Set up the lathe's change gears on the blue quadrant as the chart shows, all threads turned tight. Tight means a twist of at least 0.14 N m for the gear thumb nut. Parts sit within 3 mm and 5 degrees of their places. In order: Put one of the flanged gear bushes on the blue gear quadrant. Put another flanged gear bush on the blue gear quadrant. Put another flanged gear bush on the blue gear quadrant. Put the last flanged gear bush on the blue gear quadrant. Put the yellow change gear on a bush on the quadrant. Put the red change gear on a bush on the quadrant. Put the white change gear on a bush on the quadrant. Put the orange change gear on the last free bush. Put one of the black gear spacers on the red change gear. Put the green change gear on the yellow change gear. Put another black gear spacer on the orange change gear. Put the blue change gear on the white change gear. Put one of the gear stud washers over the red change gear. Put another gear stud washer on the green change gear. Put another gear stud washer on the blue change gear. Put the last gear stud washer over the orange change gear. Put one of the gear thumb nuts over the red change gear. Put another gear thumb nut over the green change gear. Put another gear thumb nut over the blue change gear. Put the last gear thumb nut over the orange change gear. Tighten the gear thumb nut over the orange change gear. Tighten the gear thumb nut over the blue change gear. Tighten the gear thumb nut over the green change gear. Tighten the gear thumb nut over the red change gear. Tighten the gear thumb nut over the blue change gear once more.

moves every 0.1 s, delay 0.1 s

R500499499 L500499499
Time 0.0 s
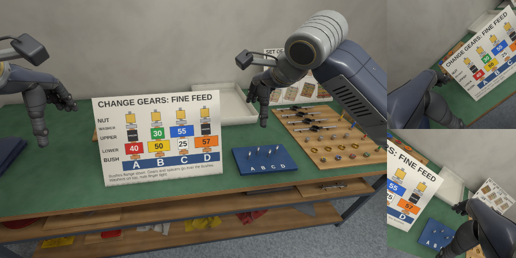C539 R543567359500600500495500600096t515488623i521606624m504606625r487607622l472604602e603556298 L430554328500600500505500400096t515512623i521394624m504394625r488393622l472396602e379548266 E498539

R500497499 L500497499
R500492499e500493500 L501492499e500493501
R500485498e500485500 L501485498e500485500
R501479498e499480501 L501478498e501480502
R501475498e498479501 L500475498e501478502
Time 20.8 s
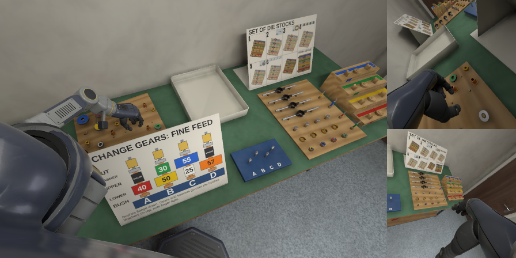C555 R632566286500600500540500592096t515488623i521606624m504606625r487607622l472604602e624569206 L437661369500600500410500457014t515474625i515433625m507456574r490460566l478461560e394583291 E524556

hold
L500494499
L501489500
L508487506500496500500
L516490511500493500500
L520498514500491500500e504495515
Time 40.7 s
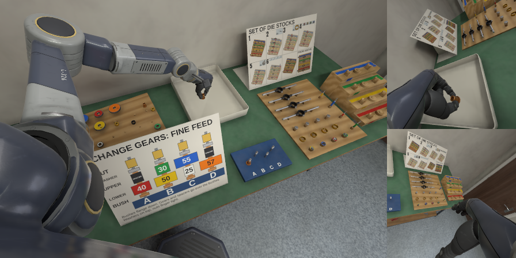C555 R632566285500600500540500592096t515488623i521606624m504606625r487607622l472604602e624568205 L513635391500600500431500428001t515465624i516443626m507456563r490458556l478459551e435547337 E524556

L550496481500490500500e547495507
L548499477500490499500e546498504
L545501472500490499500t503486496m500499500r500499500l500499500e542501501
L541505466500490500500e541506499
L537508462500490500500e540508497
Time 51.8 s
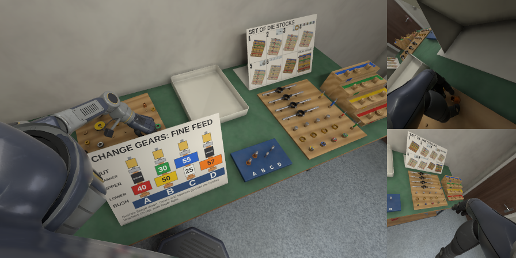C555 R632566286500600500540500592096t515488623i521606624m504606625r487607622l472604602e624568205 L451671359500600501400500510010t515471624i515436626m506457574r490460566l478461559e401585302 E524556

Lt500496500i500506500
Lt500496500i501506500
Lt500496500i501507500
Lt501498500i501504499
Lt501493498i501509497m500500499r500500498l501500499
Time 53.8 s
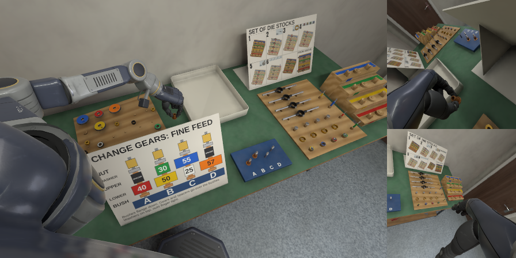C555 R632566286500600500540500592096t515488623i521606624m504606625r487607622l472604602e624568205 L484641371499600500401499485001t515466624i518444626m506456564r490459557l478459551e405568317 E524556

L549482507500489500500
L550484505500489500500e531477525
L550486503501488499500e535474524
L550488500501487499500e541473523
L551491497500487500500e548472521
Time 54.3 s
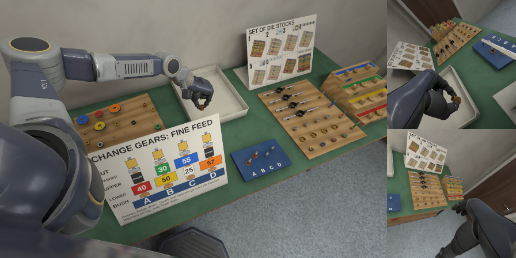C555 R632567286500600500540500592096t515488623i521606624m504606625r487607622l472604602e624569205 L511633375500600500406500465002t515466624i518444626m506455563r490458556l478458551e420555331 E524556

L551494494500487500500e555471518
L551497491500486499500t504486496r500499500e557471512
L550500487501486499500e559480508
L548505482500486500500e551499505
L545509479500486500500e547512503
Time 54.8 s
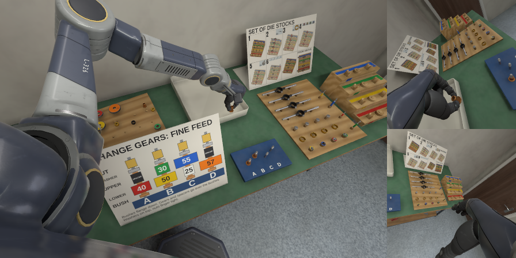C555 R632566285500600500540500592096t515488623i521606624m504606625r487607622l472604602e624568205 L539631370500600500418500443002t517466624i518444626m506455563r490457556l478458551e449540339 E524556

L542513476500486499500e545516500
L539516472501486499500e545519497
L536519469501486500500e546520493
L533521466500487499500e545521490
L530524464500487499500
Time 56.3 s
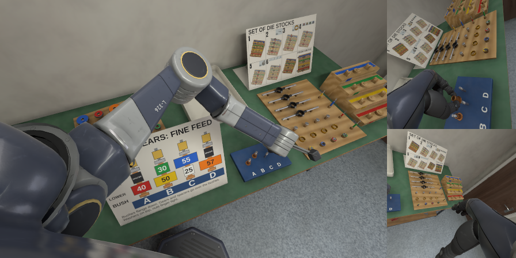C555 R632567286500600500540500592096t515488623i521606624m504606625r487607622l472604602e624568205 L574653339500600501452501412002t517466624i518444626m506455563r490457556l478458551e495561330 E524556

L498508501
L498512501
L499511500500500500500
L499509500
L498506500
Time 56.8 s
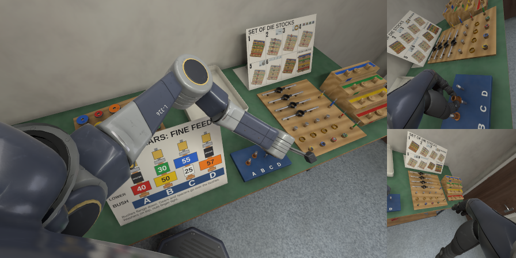C555 R632567286500600500540500592096t515488623i521606624m504606625r487607622l472604602e624568205 L574658340500600500452500412002t517466624i518444626m506455563r490457556l478458551e495564329 E524556

L498506500
L498508499
L499510499
L499510499e504505496
L499509499e505504496
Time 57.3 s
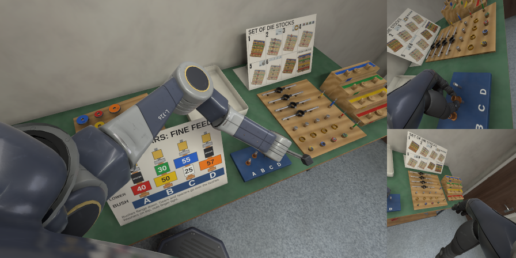C555 R632567286500600500540500592096t515488623i521606624m504606625r487607622l472604602e624568205 L574663340500600500452500412002t517466624i518444626m506455563r490457556l478458551e495568328 E524556

L499509499
L498509499
L499509499
L499508499
L499505499
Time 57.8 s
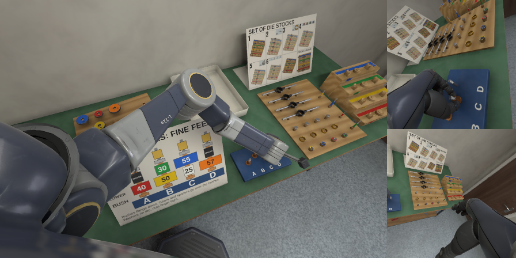C555 R632566286500600500540500592096t515488623i521606624m504606625r487607622l472604602e624568205 L574668340500600500452500412002t517466624i518444626m506455563r490457556l478458551e497570326 E524556

L499502499
L498501499
hold
hold
Lt500489497i500512496
Lt500496499i500504499
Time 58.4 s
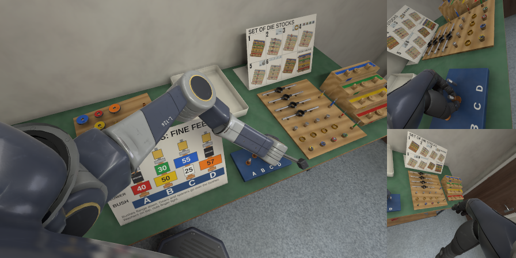C555 R632566286500600500540500592096t515488623i521606624m504606625r487607622l472604602e624568205 L574669340500600500452501412002t517466624i518444626m506455563r490457556l478458551e497572326 E524556

Lt500501500i500499500
Lt501502500i501498500
Lt501503500i501497500
Lt500504500i500496500
Lt499504500i499494499m500502503r500502503l500502504
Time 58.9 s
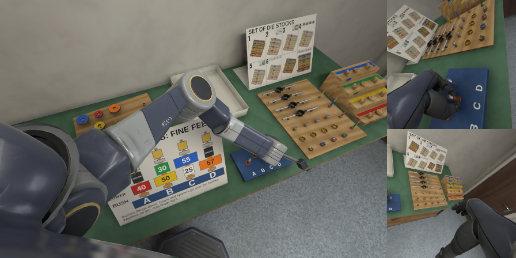C555 R632566286500600500540500592096t515488623i521606624m504606625r487607622l472604602e624568205 L574669340500600500452500412006t517469625i518441626m506455563r490457556l478458551e497572325 E524556

Lt498500500i498496499m500502507r500502506l500501503
Lm500501509r500500505l501502506
L499499500r500500503l501500503
L499498500i499500500m500499504r500500502l500500503
L499493499m500500502r500500502l500500502
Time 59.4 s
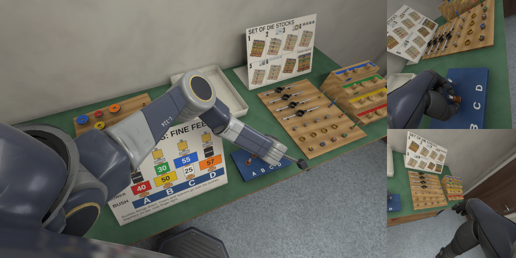C555 R632566286500600500540500592096t515488623i521606624m504606625r487607622l472604602e624568205 L574669340500600500452500412009t515470625i516436626m506457572r490458562l478460556e497572326 E524556

L498486500m500500502r500500502
L498475501r500500502e497483507
L496467504l501500501e493476510
L488464514500499500500r500501501e485475514
L479465525500498500500r500501501l500501501e475474517
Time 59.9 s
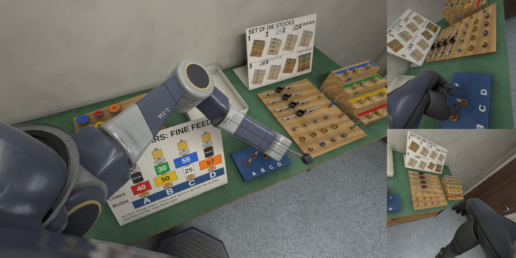C555 R632566286500600500540500592096t515488623i521606624m504606625r487607622l472604602e624568205 L573659341500600501452501412009t515470625i515436626m506457574r490459565l478460558e495565329 E524556

L473468532500498500500l500501501e471478517
L471472534499498500500e468479515
L469475534499498500500e468480513
L468477534e468482510
L465480533500498501500e467485508
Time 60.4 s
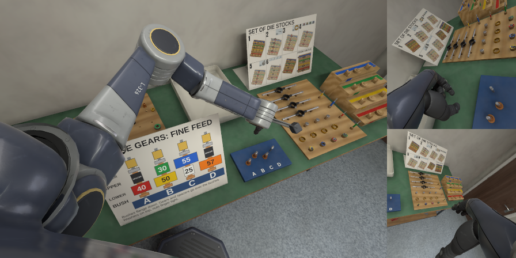C555 R632566286500600500540500592096t515488623i521606624m504606625r487607622l472604602e624568205 L560643357501600500455500411009t515470625i515436626m506457574r490460566l479461560e479552337 E524556

L464482533e468487506
L462485532500498500500e467487504
L459488532e466488502
L458491530500498500500e468492501
L457494529500498500500e469495500
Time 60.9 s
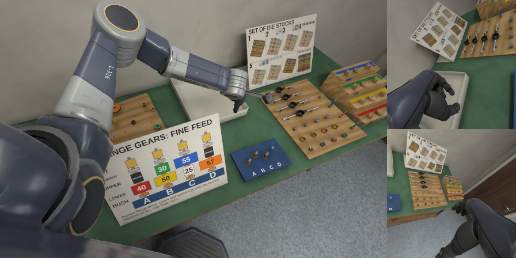C555 R632566285500600500540500592096t515488623i521606624m504606625r487607622l472604602e624568205 L540634375500600500458500409009t515470625i515436626m506457574r490460566l479461560e460544340 E524556

L455496527500498500500e468495498
L453500526500498500500e470498497
L453503523500498500500e471501496
L453505522500497500500e473501495
L452508519500497500500
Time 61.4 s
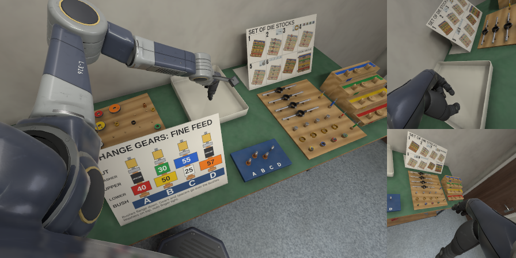C555 R632566285500600500540500592096t515488623i521606624m504606625r487607622l472604602e624569205 L516633390500600500461500408009t515470625i515436626m506457574r490460566l479461560e443542339 E524556

L452510517500497500500e469515493
L452513515500496500500
L451515514500496500500
L452516512500496500500
L452516511500495500500
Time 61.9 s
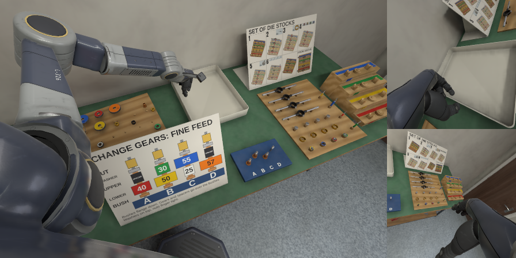C555 R632566285500600500540500592096t515488623i521606624m504606625r487607622l472604602e624568205 L490639400500600500468500405009t515470625i515436626m506457574r490460566l479461560e427548334 E524556

L453518510500494500500
L452519510501494500500e480520488
L453519509501494500500e483521489
L452519509500494500500e488516491
L453519508500493500500e491515492
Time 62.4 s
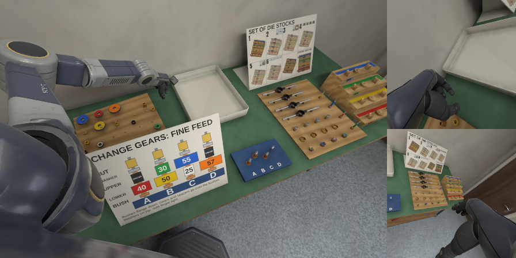C555 R632566285500600500540500592096t515488623i521606624m504606625r487607622l472604602e624568205 L464649406500600500478500403009t515470625i515436626m506457574r490460566l479461560e416557328 E524556

L454519508500492500500e492517491
L460517506500493500500e494517492
L468513505501495500500e497515495
L477509504501496500500e499511497
L484506502500497500500
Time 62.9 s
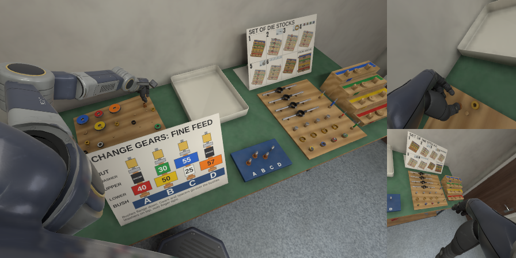C555 R632566286500600500540500592096t515488623i521606624m504606625r487607622l472604602e624568205 L442659410500600500490500401009t515470625i515436626m506457574r490460566l479461560e412565324 E524556

L492503501
hold
L500499499
hold
hold
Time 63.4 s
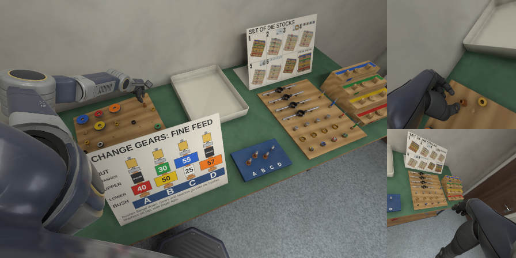C555 R632566286500600500540500592096t515488623i521606624m504606625r487607622l472604602e624568205 L438661411500600500492500400009t515470625i515436626m506457574r490460566l479461560e412567323 E524556

hold
L500506499t500504500i500497500
L500513499
L501515498
L500514499
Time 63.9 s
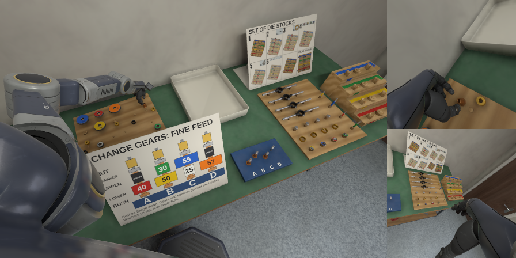C555 R632566286500600500540500592096t515488623i521606624m504606625r487607622l472604602e624568205 L438665411500600500492500400014t515473625i515433626m506456574r490460566l479461560e413570323 E524556

L499513499
L499511499
L500507499
L501505499
L500502499
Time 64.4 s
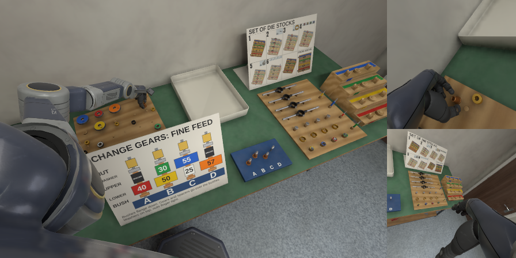C555 R632566286500600500540500592096t515488623i521606624m504606625r487607622l472604602e624568205 L438671411500600500492500400015t515474625i515433626m506456574r490460566l479461560e415576323 E524556

hold
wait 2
Lt500494500i500505500
Lt500493500
Lt500493500i500506500
Lt500494500i501506500
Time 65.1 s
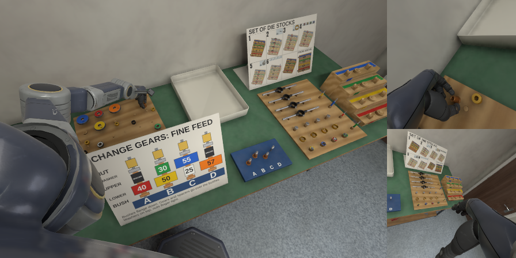C555 R632566286500600500540500592096t515488623i521606624m504606625r487607622l472604602e624568205 L438671411500600500492500400008t515470625i515436626m506456574r490460566l479461560e416576323 E524556

Lt500495500i501506500
hold
Lt500494498i500506498m500500499l500500499
Lt501489496i502511496m500500497r500500497l501500498
L500498499t501485494i502515494l501500497
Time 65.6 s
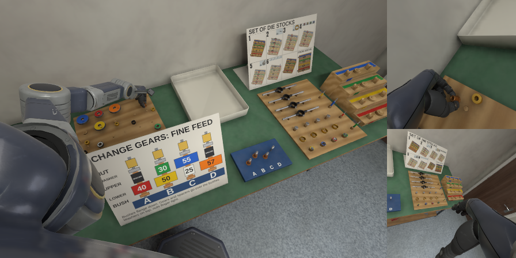C555 R632566286500600500540500592096t515488623i521606624m504606625r487607622l472604602e624568205 L438671411500600500492500400002t515465625i516441626m506456574r490460566l478461560e416576323 E524556

L500493499m500500497r500500497
L500485499t501487496i502513496m500500497r500500497l501500497e497485503
L504475498t501491498i501508498m500500497r500500497e494475504
L511468496500501500500t501493498i501507498m500500497r500500497l500500498
L526469492500503500500m500500497l500499498e495477503
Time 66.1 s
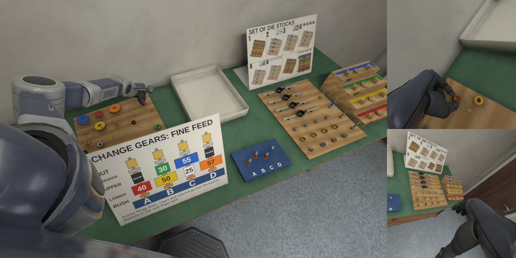C555 R632566285500600500540500592096t515488623i521606624m504606625r487607622l472604602e624568205 L439665411500600500492500400001t515465624i516442626m506456569r490460561l479461555e414570324 E524556

L540471490500505500500t501491497i502509497m500500497r500499498e499483503
L547475488500505500500t501492498i501507498m500500497l500499499
L548477487500505500500t501490497i501508497r500499499l500499499
L549479487500505500500t501492498i501507498m500499498r500499499e512486510
L550481486500505500500t501491497i501509497l500499499e516489512
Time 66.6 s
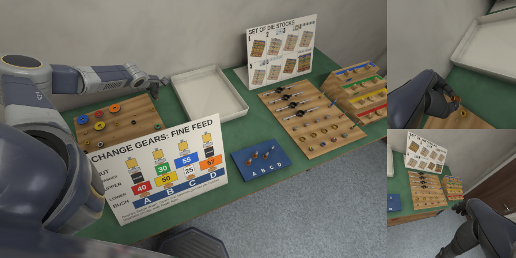C555 R632566286500600500540500592096t515488623i521606624m504606625r487607622l472604602e624568205 L459651406500600500484500401001t515465624i516442626m507456565r490459558l479460553e413560326 E524556

L549482485500505500500t501489497i502510497r499499499l500499499e516492511
L549483485500505500500t501492498i501508498r499499499e519494512
L550484485500505500500t501493498e521494512
L550486484499505499500m500501501e523494512
L549487483499505499500r500500501l500501501e525497512
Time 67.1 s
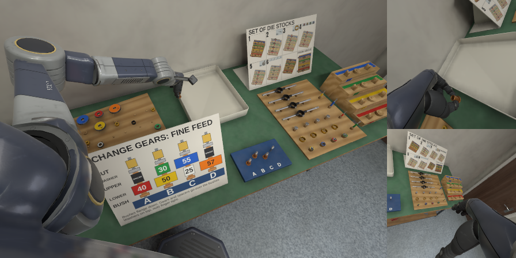C555 R632567285500600500540500592096t515488623i521606624m504606625r487607622l472604602e624569205 L486642399499600501475500403002t515465625i516441626m507455564r490458557l478458552e422555332 E524556

L550488483500504500500e527498511
L550489482500504500500e530499511
L549491480500504500500e532499510
L549493479500504500500e535500509
L549494479500503500500e535502507
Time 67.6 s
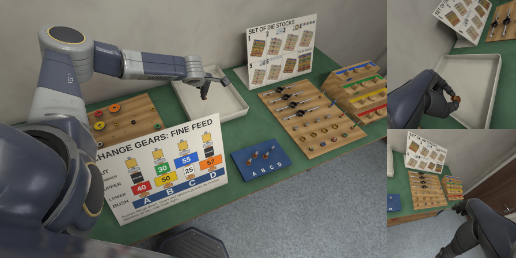C555 R632566285500600500540500592096t515488623i521606624m504606625r487607622l472604602e624568205 L514635390500600500467500405001t515465625i516441626m507456565r490458558l478459553e437553338 E524556

L548497477500503500500e539504506
L547500476e538504503
L546502474501502499500e539506501
L545505473501502499500e542508499
L543510471500502500500e541512496
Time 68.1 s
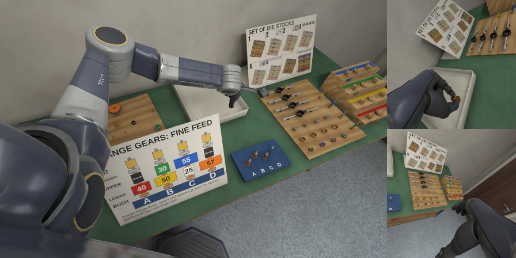C555 R632567285500600500540500592096t515488623i521606624m504606625r487607622l472604602e624569205 L541635377500600500463500407001t515465625i516441626m507456565r490458558l478459553e457555340 E524556

L543510470500502500500e542512493
L541514469e542513490
L539518468500501500500e540515487
L537519468500502500500e540516484
L535519468e539517481
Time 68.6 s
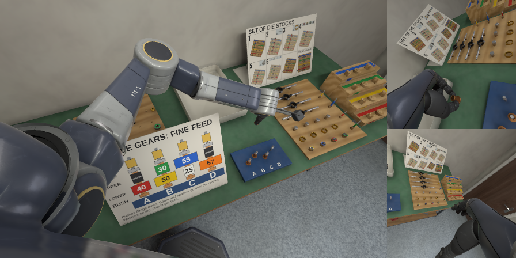C555 R632566285500600500540500592096t515488623i521606624m504606625r487607622l472604602e624568205 L564642361499600500460500408001t515465625i516441626m507456565r490458558l478459553e480561336 E524556

L530518472501501499500t501492498i502509497e533515481
L524515477501502499500i501508497e527513483
L517511484e519509486
L511507489
L504503494
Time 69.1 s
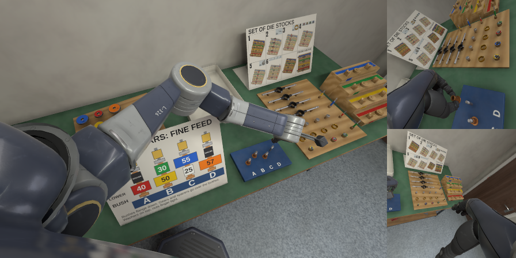C555 R632566286500600500540500592096t515488623i521606624m504606625r487607622l472604602e623568205 L580651348500600500457500410001t515465625i516442626m507456565r490458558l478459553e496568327 E524556

hold
hold
hold
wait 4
L497505500
L496511500
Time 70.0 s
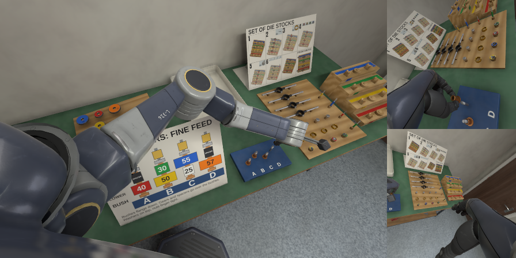C555 R632567286500600500540500592096t515488623i521606624m504606625r487607622l472604602e624568205 L582652347500600501457500410001t515465625i516442626m507456565r490458558l478459553e497569326 E524556

L497512499
L498510499
L499508499
L499506499
L498507499
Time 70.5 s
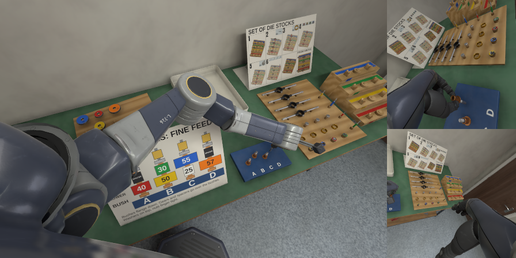C555 R632566286500600500540500592096t515488623i521606624m504606625r487607622l472604602e624568205 L581658347500600500457500410001t515465625i516442626m507456565r490458558l478459553e498573325 E524556

L498509499
L499509499
L499509500
L498510499
L498509499
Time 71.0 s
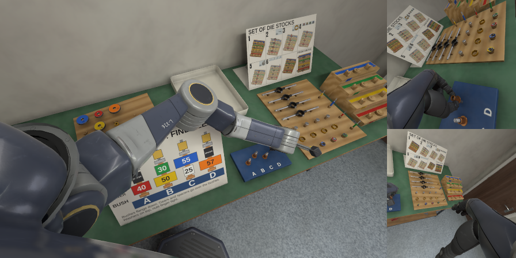C555 R632566286500600500540500592096t515488623i521606624m504606625r487607622l472604602e624568205 L581663347500600500457500410001t515465625i516442626m507456565r490458558l478459553e499576323 E524556

L499509499
L498509500e505504495
L498506500
L499503500
hold
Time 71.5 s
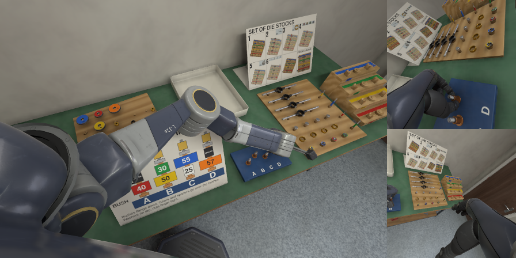C555 R632566286500600500540500592096t515488623i521606624m504606625r487607622l472604602e624568205 L581668347500600501457500410001t515465625i516442626m507456565r490458558l478459553e500578321 E524556

hold
Lt500494498i501506498
Lt500498499i500502499
Lt500501500i500499500
Lt500502500i500498500
Lt500503500i499497500
Lt500504500i499496500
Lm500501503r500500502l500500502
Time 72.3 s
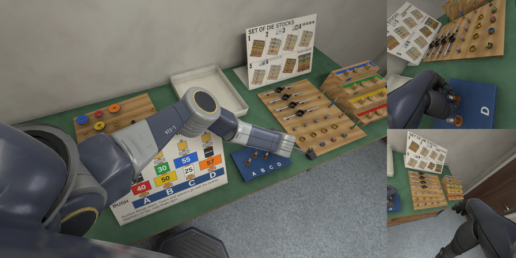C555 R632566286500600500540500592096t515488623i521606624m504606625r487607622l472604602e624568205 L581669347500600501457500410005t515468625i516440626m507456565r490458558l478459553e500579320 E524556

Li500498500m500502504r500500504l500500503
Lm500500506r500500504l500500503
Lm500500505r500500503l500500503
L498498499m500499504r500500502
L498492499r500500502
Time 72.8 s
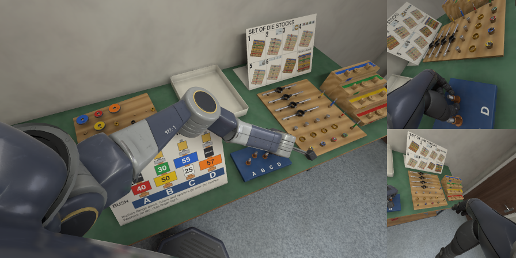C555 R632566286500600500540500592096t515488623i521606624m504606625r487607622l472604602e624568205 L581669347500600501457500410009t515471625i515436626m507457571r490458562l478459556e500579320 E524556

L499485500m499500502l501500501
L498474501r500501501
L495466503499501500500m500500501r500501501e491480515
L486462513499502500500l500501501e481476521
L475463523500502500500r500501501e471476524
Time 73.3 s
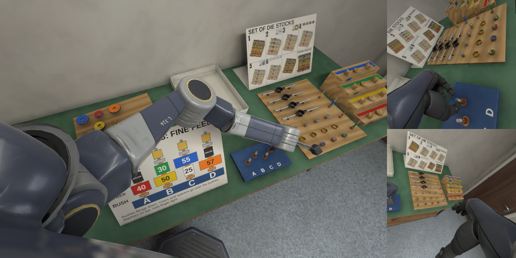C555 R632566286500600500540500592096t515488623i521606624m504606625r487607622l472604602e624568205 L580658347500600500457500410009t515471625i515436626m506457574r490459565l478460558e497573325 E524556

L468467528500503500500e463478524
L464471528500504500500l501500501e461481521
L461474528499504500500e458482518
L459476527499504500500e457483514
L456480525500504501500e455485510
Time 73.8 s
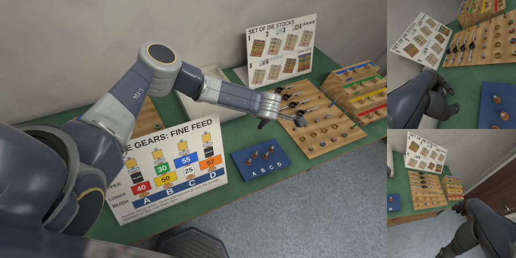C555 R632566286500600500540500592096t515488623i521606624m504606625r487607622l472604602e624568205 L564641362500600500452500413009t515471625i515436626m507457574r490460566l479460559e477560337 E524556

L454483523500504500500l500501500e455486507
L452486521500504500500e455487504
L450489520499503500500e455488501
L449491519499503500500e455490497
L449493517500503500500e455492493
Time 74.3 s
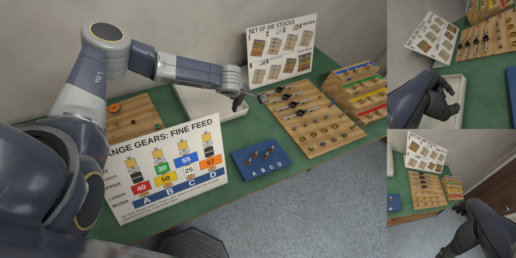C555 R632566285500600500540500592096t515488623i521606624m504606625r487607622l472604602e624568205 L539632374500600500445500416009t515471625i515436626m507457574r490460566l478461560e451552340 E524556

Re500499501 L448496514500503500500e458492491
L447499512500503500500e461493489
L447500511500503500500e461493486
L446502509e463495484
L446504507499501500500e464497482
